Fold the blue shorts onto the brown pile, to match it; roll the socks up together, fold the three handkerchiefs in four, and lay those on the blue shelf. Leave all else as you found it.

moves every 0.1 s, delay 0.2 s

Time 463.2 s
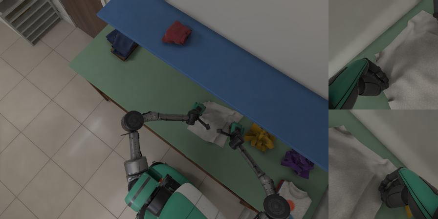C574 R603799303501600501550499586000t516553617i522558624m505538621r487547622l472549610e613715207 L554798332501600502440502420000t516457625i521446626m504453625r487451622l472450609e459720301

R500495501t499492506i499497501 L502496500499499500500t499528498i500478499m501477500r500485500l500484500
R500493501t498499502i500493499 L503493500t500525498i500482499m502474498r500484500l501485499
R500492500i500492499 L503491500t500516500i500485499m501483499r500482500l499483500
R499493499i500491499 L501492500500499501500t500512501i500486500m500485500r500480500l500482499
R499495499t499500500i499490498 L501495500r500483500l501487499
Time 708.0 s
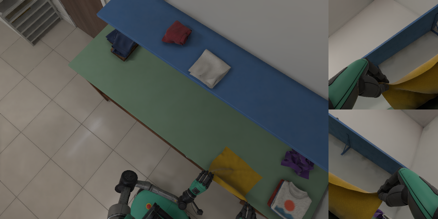C574 R606772199550534580519406529000t513542624i520548625m504548625r487546621l472549609e536798084 L562775238566529570480596479000t515460625i520449626m504451626r487453622l472451609e445782229

R503475510493502504500 L503475513492501507500
R502475510494502503500 L503475513493501507500
R500476510495502503500e510505526 L502476513494501507500e503485513
R500477509495503503500e513503525 L502476513495502506500
R500476509495504503500e516502526 L502476514496503505500
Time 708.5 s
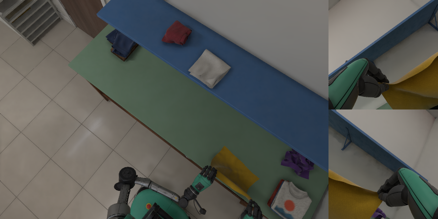C574 R607760205549546574525411539000t513542624i520548625m504548625r487546621l472549609e540801096 L564763244562546563468589467000t515460625i520449626m504451626r487453622l472451609e446776235

R499476511496504503500e519500527 L502475515496504504500
R497475511496504503500e522498527 L502475517496504503500
R496475512496504503500e524495527 L502475518497504503500
R495476512496504503500e527493527 L502476518497505504500
R495477512496504503500e527491527 L501477518497505504500
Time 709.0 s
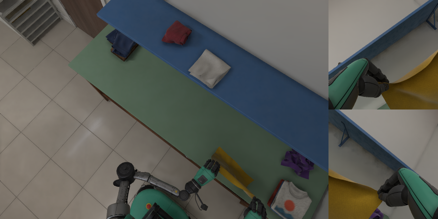C574 R607749209551554567533416543000t513542624i520548625m504548625r487546621l472549609e548801107 L565752251562554557460584463000t515459625i520449626m504451626r487453622l472451609e445769240

R494479511496504503500e522490530 L501480518497504504500
R493480511496504503500e520488529 L500481518497504503500
R491483511496504503500e520487527 L499484518496504503500
R489485510496504503500e516487526 L498485518497504503500
R487488510497505503500e512488524 L497488518498506503500
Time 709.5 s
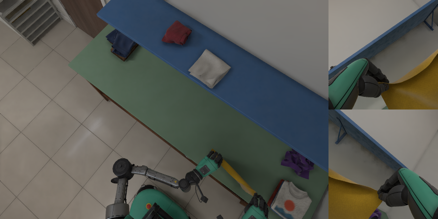C574 R604739215552561560541421546000t513542624i520548625m504548625r487546621l472549609e560796122 L566742260562561548452579462000t515459625i520449626m504451626r487453622l472451609e444759245

R484489510498507502500e512487522 L496490518498508503500
R481491510499508501500e512486521 L494491519498508502500
R478492510499508501500e511485522 L492492520499509502500
R476492510498507502500e510483524 L491493520499509502500
R474492510498507502500e508481526 L490493521499509501500
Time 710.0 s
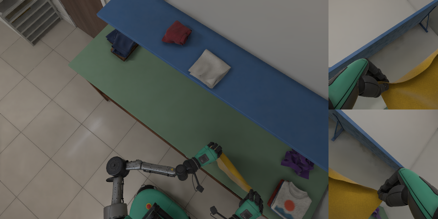C574 R597734220556566551549424544000t513542624i520548625m504548625r487546621l472549609e568790134 L564736269564566538444575466000t514459625i520449626m504450626r487453622l472451609e438751248

R473494510499507502500e506480526 L490495520499509501500
R472496511499508502500e503480527 L489496520499509502500
R473497511499508502500e496483528 L489497519499508502500
R474497510498507501500 L489498518499508501500
R475499510499507501500 L490499517499508501500
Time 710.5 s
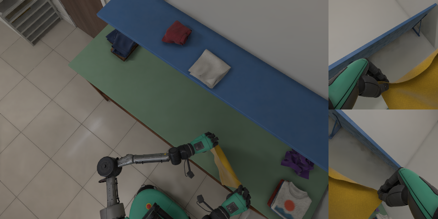C574 R583731225560568541557427538000t513542624i520548625m504548625r487546621l472549609e571780146 L559734279567569527436573474000t514459625i520449626m504450627r487453622l472451609e430741249

R475499510500507501500 L490498517500507500500
R476499511500507500500 L490499516500507500500
R476499511499507500500e490484520 L490501516500507500500
R476499511500507500500e494480520 L491500515500507500500
R476500510500507500500e484487519 L491500514500507500500
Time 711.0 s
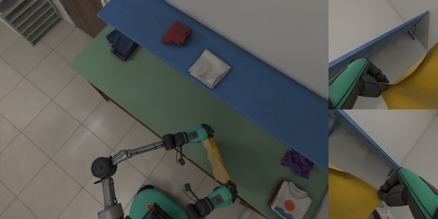C574 R571731231564569532562428531000t513542624i520548625m504548625r487546621l472549609e564775159 L554733287570569517433572483000t514459625i520449626m504450627r487453622l472451609e426733249

R476500510500507500500e470496517 L491500514500508500500
R476499510500507500500e463499515 L490499513500508500500
R477499510500507500500e465498512 L491499512500507500500
R481500508500506500500e470498510 L492500509500505500500
R486499506500504500500e478498507 L494500507500504500500
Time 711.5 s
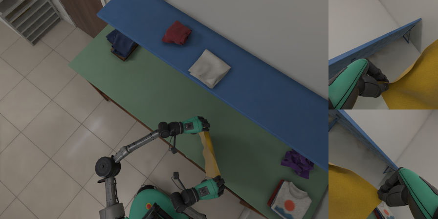C574 R557731237568569523566428522000t513542624i520548625m504547625r487547621l472549609e550769169 L549733295572569507431572493000t514459625i520450626m504450627r487453622l472451609e430740249

R491499504500502500500e485498504 L496500505500503500500
R495499502500501500500
hold
hold
hold
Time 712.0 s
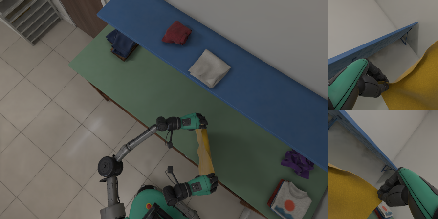C574 R553730239569570520567428519000t513542624i520548625m504547625r487547621l472549609e543768172 L547733297572569503431572496000t514459625i520450626m504450627r487453622l472451609e431741249

R500500500
hold
hold
hold
hold
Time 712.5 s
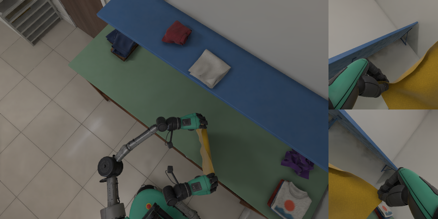C574 R553730239569570520567428519000t513542624i520548625m504547625r487547621l472549609e543768171 L548734297572569503431572496000t514459625i520450626m504450627r487453622l472451609e431741249

L500499500
hold
B500504497
B499509493
B498515488
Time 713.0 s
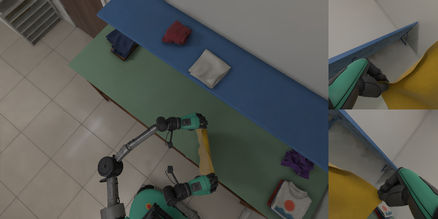C574 R553730239569570520567428519000t513542624i520548625m504547625r487547621l472549609e543768171 L548733297572569504431572496000t514459625i520450626m504450627r487453622l472451609e431741249

B498520483
L498499500 B497526478
B497531474
B496536471
B497540467
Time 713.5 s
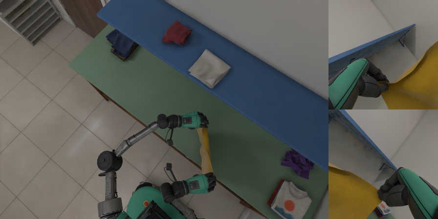C574 R551731239570570516568428516000t513542624i520548625m504547625r487547621l472549609e538768173 L549733298572569499431572500000t514459625i520450626m504450627r487453622l472451609e430741256

B496545463
B496549459
B495552457
B496555455
B496558453
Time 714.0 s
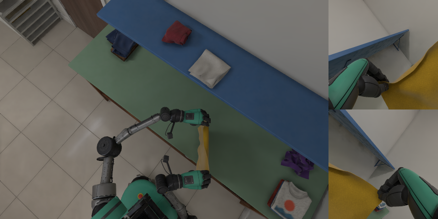C574 R545730242572570506569428506000t513542624i520548625m504547625r487546621l472549609e522768179 L551733301571569489431572510000t514459625i520450625m504450627r487453622l472451609e428741277

B495560451
B495560450
B495561449
B496562449
B495562449
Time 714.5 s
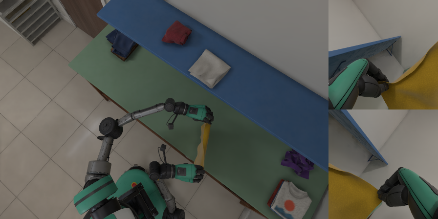C574 R539730247572569493569428493000t513542624i520548625m504547625r487546621l472549609e505768188 L555733303568569477434572521000t514459625i520450625m504450627r487453622l472451609e430741302

B496560450
B495559452
B496557453
B495554455
B496551458
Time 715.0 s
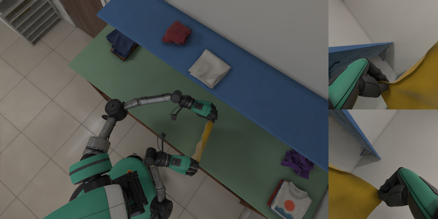C574 R534731252569570482567428482000t513542624i520548625m504547625r487547621l472549609e493768198 L559733305564569466438572532000t514459625i520450625m504450627r487453622l472451609e434741321

B496548461
B496544464
B496539467
B497534471
B497529476
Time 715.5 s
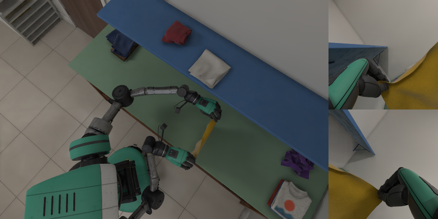C574 R531731257566570472564428473000t513542624i520548625m504547625r487546621l472549609e482768210 L563733306558569457443572540000t514459625i520450625m504450627r487453622l472451609e442741341

B497524481
B498519485
B499513489
B499507494
hold
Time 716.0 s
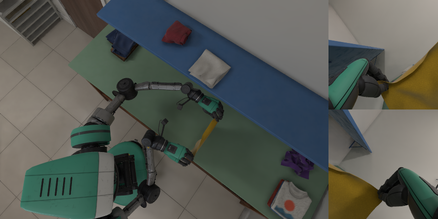C574 R529730260564569467562428468000t513542624i520548625m504547625r487546621l472549609e476768217 L565733307555569453447572544000t514459625i520450625m504450627r487453622l472451609e448741351

hold
hold
hold
hold
hold
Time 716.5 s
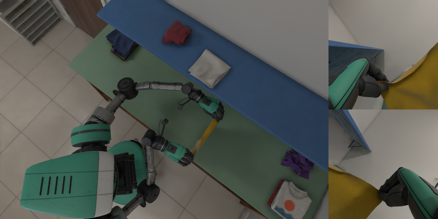C574 R529730260564570467562428468000t513542624i520548625m504547625r487547621l472549609e475768218 L565733306554569453447572545000t514459625i520450625m504450627r487453622l472451609e448741352

hold
hold
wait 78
R502503501 L502503501
R505507502e502500496 L504506501
R508511499e505501492 L506510499501499500500
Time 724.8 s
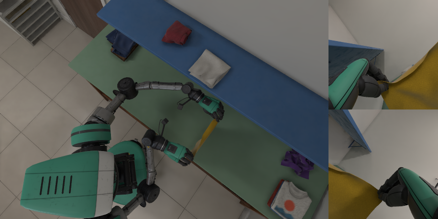C574 R529731260564570467562428468000t513542624i520548625m504547625r487547621l472549609e475768218 L565733306555569453447572545000t514459625i520450625m504450627r487453622l472451609e448741352

R510512496500501500500e507502489 L508512496
R511512493e508502487 L511513492
R513511491e510501484 L513510490
R515510489e511500481 L514509489
R515510488e511499480 L515510488
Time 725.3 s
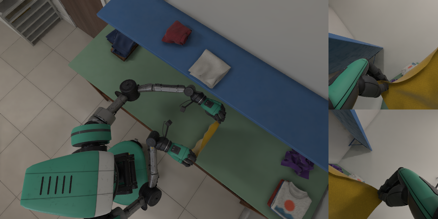C574 R534736258563569466561428467000t513542624i520548625m504547625r487546621l472549609e478769214 L570739305555570454447572545000t514459625i520450625m504450627r487453622l472451609e451743350

R514510488e510499481 L515511488
R513511489e509499481 L514512489
R513512490e509498482 L513513490
R513512491e509497482 L512512491
R512514491501500501500e507499483 L511513491
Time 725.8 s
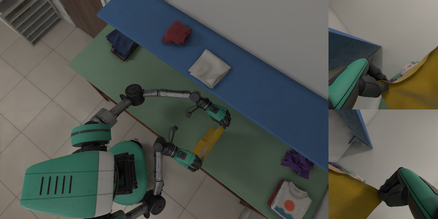C574 R542743252563569466561428467000t513542624i520548625m504547625r487546621l472549609e484768203 L578745298555570454447572545000t514459625i520450625m504450627r487453622l472451609e459745343

R512514491e501505488 L511513490
R511513490e497509490 L512513490
R511514491 L512514491501500500500
R511514491 L511514492
R511515491 L511514491
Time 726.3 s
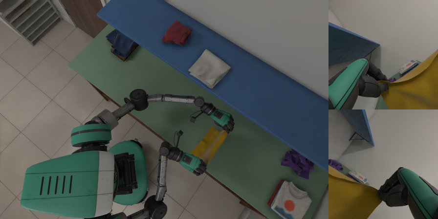C574 R548749248563570467562429467000t513542624i520548625m504547625r487547621l472549609e485770197 L584752294555570454447572545000t514459625i520450625m504450627r487453622l472451609e463748338

R511515491500499501500 L511514491500499501500
R511515492 L511515492
R510515492 L510515492
R510515492 L510515492
R510515492 L510515492
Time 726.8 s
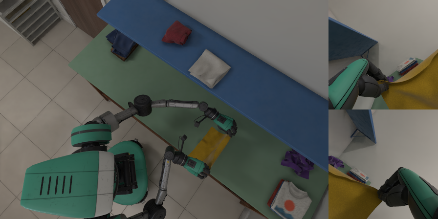C574 R553757243562571467563429467000t513542624i520548625m504547625r487546621l472549609e483773192 L589760289554571454446571545000t514459625i520450625m504450627r487453622l472451609e468750330

R510515492 L510515492
R509516492 L510516493
R509516493 L510515493
R508515494e499501493 L509514494
R507513494e503498491 L507513494
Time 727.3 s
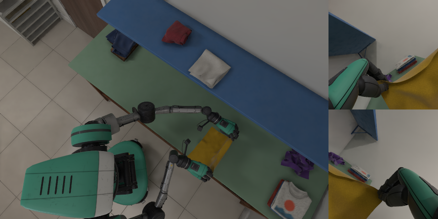C574 R559766239562571467563429467000t513542624i520548625m504547625r487547621l472549609e481777188 L595769285554571454446571545000t514459625i520450625m504450627r487453622l472451609e474751318

R505509495e503497493 L505509496
R503507497 L504507497
L502502499
hold
R500500500
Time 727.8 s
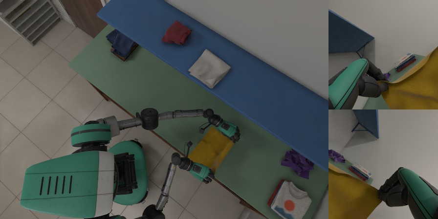C574 R562771237563571467563429467000t513542624i520548625m504547625r487546621l472549609e482776185 L598773283554570454446571545000t514459625i520450625m504450627r487453622l472451609e478749311

hold
hold
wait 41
R497499502 L498500502
R493499505 L495500503
R489500508 L492500506501500500500
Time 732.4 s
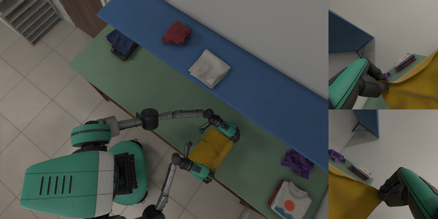C574 R561771237562571467563429467000t513542624i520548625m504547625r487547621l472549609e482776185 L597773283554571454446571545000t514459625i520450625m504450627r487453622l472451609e478749311

R487500510 L490499507
R486499510500501500500 L489499507
R485500511 L488500507
R485501511 L488501508500501500500
R486502511 L488502508
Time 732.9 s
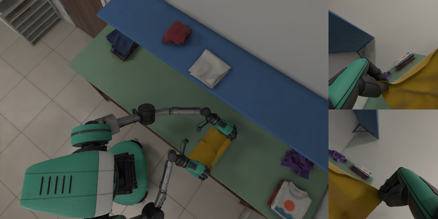C574 R556771241562571467562429467000t513542624i520548625m504547625r487547621l472549609e481777188 L593773286554571455445570546000t514459625i520450625m504450627r487453622l472451609e473753319

R486503510501500501500 L488503508e489503516
R486505510 L488504508501500501500e489503517
R486505510 L489504509e489504514
R487506510 L489505508e490505511
R488506510500500501500 L489504508
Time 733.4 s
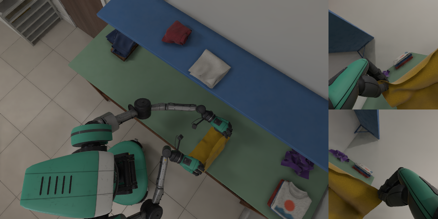C574 R549773247562572467563430466000t513542624i520548625m504547625r487546621l472549609e479779192 L587775290554572456445569547000t514459625i520450625m504450627r487453622l472451609e467756327

R487507509 L489506507
R487508508501500501500 L490507508501500501500
R488509508501500501500 L490509507
R489511509 L491510507501500501500
R489512509501500502500e497501505 L491511506
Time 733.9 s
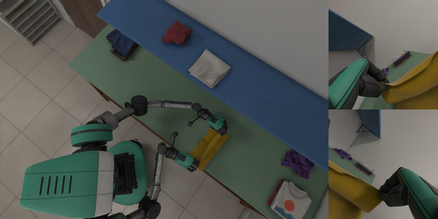C574 R542777252561572468564431466000t513542624i520548625m504547625r487547621l472549609e476780195 L582778295553573457444569547000t514459625i520450625m504450627r487453622l472451609e462759333

R490512508e501498503 L491510507501500501500
R490511507e504496502 L491510506501501502500
R490512507500500501500e504496503 L491512506
R490512507501500502500 L491511506501500501500
R490512508501500502500 L491511506501500501500
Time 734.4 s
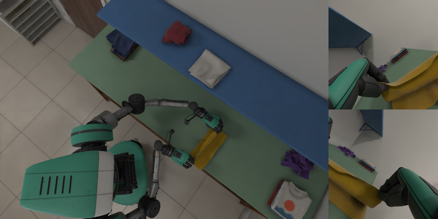C574 R537783256560574468565433465000t513542624i520548625m504547625r487546621l472549609e476780197 L578784298551574457443567548000t514459625i520450625m504450627r487453622l472451609e458761336

R490512507501500502500 L491511507501500502500
R491511506 L492510506
R493510505501500501500 L494509504501500501500
R495508504501500501500 L496507503
R496506503 L497504503
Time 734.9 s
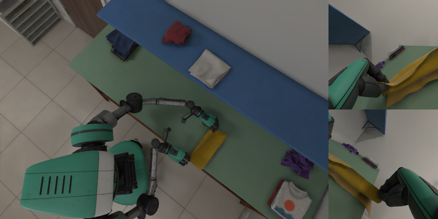C574 R532790260557576470567435464000t513542624i520548625m504547625r487546621l472549609e473782200 L573791302550576459442565549000t514459625i520450625m504450627r487453622l472451609e454763338

L498502502
hold
hold
hold
hold
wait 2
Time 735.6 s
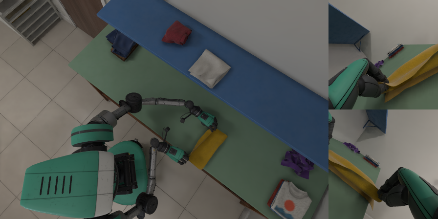C574 R531791261557577470567436464000t513542624i520548625m504547625r487546621l472549609e472782201 L572792303550576459442564549000t514459625i520450625m504450627r487453622l472451609e453764339

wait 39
R500501499 L500500499
R501501497500500501500 L501501498500500501500
R502502496e504499496 L503502496
R503503496500500501500e505497495 L504502496501500501500
R503504497500500501500e504497496 L503504496501500501500
R502504498501500501500e503498497 L502503498501500501500
R501505498501500501500e503499497 L501505498
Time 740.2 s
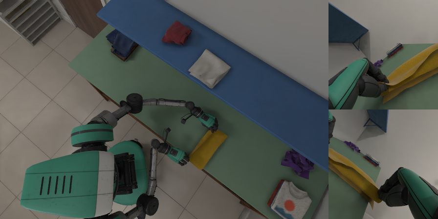C574 R532793259556577470568437464000t513542624i520548625m504547625r487547621l472549609e473782199 L573793301549578460441563550000t514459625i520450625m504450627r487453622l472451609e454764338

R501506499e503499498 L501504499501500501500
R501505499500500501500e502498499 L500505499
R500505499e501499499 L500504500
R500503500501500501500e501499499 L500504500
R500503500e501499499 L500503500
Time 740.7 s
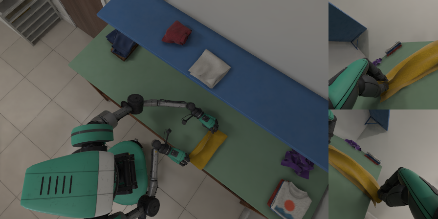C574 R533796259555578471569438463000t513542624i520548625m504547625r487547621l472549609e475781198 L574796300547579460440562551000t514459625i520450625m504450627r487453622l472451609e455764337

hold
hold
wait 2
R500495500499500500500 L500496500
R500490500499500499500e498502501 L501491499
R501484499499500498500e497503501 L502484499499500499500
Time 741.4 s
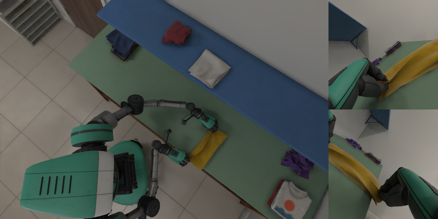C574 R533797259554579471570439463000t513542624i520548625m504547625r487546621l472549609e475781198 L574797301547579460440562551000t514459625i520450625m504450627r487453622l472451609e456764336

R502481498499500498500e498502501 L502481498498500498500
R503479497499500497500e501499500 L503480498498500498500
R504480497499500497500e503498499 L503481497498500498500
R505481496498500497500e504497498 L505482497498500498500
R507481495498500497500e504496498 L506483496498500498500
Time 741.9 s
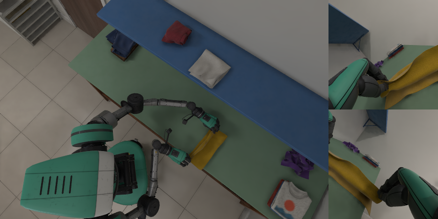C574 R534789258556577470568436464000t513542624i520548625m504547625r487547621l472549609e475781198 L575789300549577459441564549000t514459625i520450625m504450627r487453622l472451609e456762337

R509481493e502498497 L508483494499500498500
R510482492499500498500e500501497 L509484493499500498500
R511484491499500498500e501500496 L510485491499500498500
R513485490499500497500 L511486491498500498500
R514486489499500497500 L512487491498500498500
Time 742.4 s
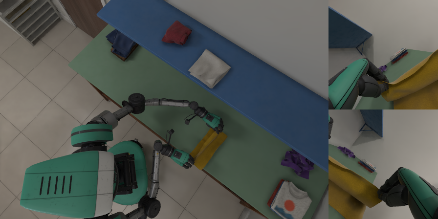C574 R538779255559574468565433466000t513542624i520548625m504547625r487547621l472549609e476780197 L579781297551574457443567548000t514459625i520450625m504450627r487453622l472451609e459760336

R514489489499500497500 L512491490499500498500
R515492489499500498500 L513493490499500498500
R515495488 L514495490
R516496488499500499500 L514497489
R517496487 L515497489500499499500
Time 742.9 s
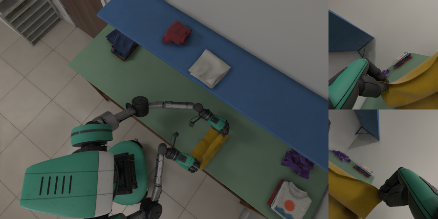C574 R545773250563571467563429467000t513542624i520548625m504547625r487547621l472549609e479778193 L585775292553571455445570546000t514459625i520450625m504450627r487453622l472451609e464758330

R517496486 L515498489
R517497487500500499500 L515498489500500499500
R516499487 L514499489499500499500
R515503488500500499500 L513501490
R513508489499500499500 L512507493499499499500
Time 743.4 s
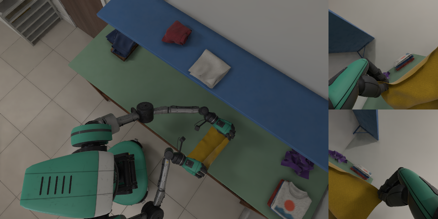C574 R553771243563570466562428468000t513542624i520548625m504547625r487547621l472549609e480777189 L592774286554570454446571545000t514459625i520450625m504450627r487453622l472451609e472755320

R511512491499500498500 L509512494
R505514496 L504515496500500499500
R500514500e499502497 L499513498
R496512503 L497511501
R496509503 L497508503
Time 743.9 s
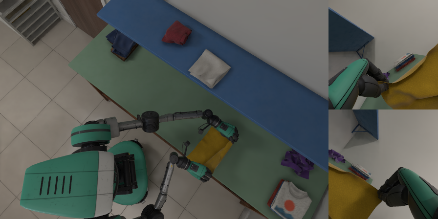C574 R560776238565568466560427468000t513542624i520548625m504547625r487547621l472549609e480778185 L597779282556569453447573544000t514459625i520450625m504450627r487453622l472451609e479747305

hold
L499501501
R499500500
hold
hold
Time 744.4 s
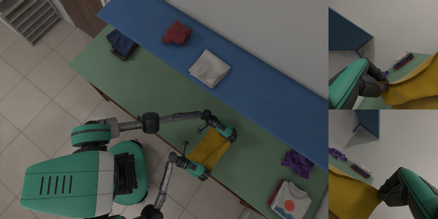C574 R559779239565568466560427468000t513542624i520548625m504547625r487546621l472549609e480779185 L596782283556569453447573544000t514459625i520450625m504450627r487453622l472451609e479748305

R500499500
hold
hold
R500499500
hold
hold
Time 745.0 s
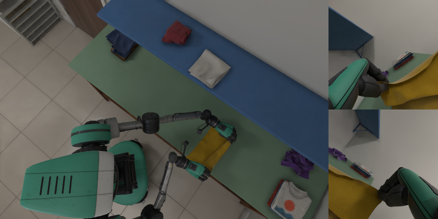C574 R558779239565568466560427468000t513542624i520548625m504547625r487547621l472549609e480779185 L596782283556569453447573544000t514459625i520450625m504450627r487453622l472451609e479748305

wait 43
R502498498 L500498499
R504496496 L501496499
R507495493 L502494499
R509495492 L502494499
R511496491 L501494498500500499500
R511496491 L501495499e502496496
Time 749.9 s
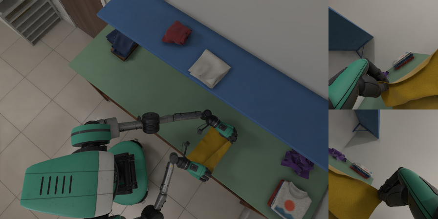C574 R560778237565568466560427468000t513542624i520548625m504547625r487546621l472549609e480778184 L597781283556569453447573544000t514459625i520450625m504450627r487453622l472451609e479748305

R511498491 L501497499e500500500
R511499492 L500498498e497505505
R511500492 L500500499
R511500493 L500500499
R510502492 L500500498e504492491
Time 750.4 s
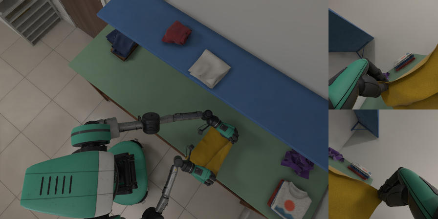C574 R566777232565568466560427468000t513542624i520548625m504547625r487547621l472549609e481777181 L597779282556568453448573544000t514459625i520450625m504450627r487453622l472451609e479747305

R509503493 Le505490490
R507503495 L500500499
R505501497
R502500499
hold
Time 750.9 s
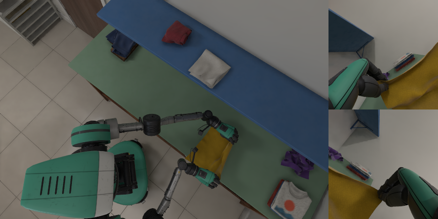C574 R571778229565568466560427468000t513542624i520548625m504547625r487546621l472549609e482777180 L597779281556568453448573544000t514459625i520450625m504450627r487453622l472451609e481744302

R499500500500500501500
hold
R500500500
hold
hold
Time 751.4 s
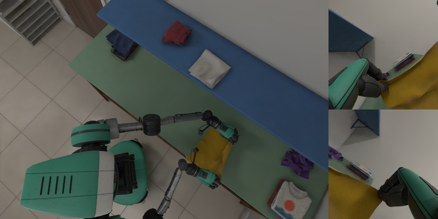C574 R571779229564569466561427468000t513542624i520548625m504547625r487547621l472549609e482777180 L597779281556568453448573544000t514459625i520450625m504450627r487453622l472451609e481744302

hold
hold
hold
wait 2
R497500502 L500501501e497504504
R494502504 L499503501e496510508
